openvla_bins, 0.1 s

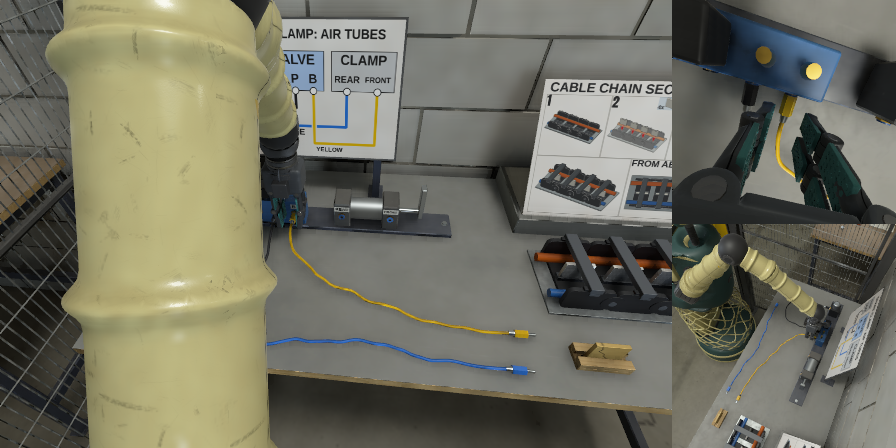R -105 -19 836, 3 71 70, 99 6 -10, 32. Camera 651, -3 -71 -70

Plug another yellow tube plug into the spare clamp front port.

143 130 115 128 132 132 74
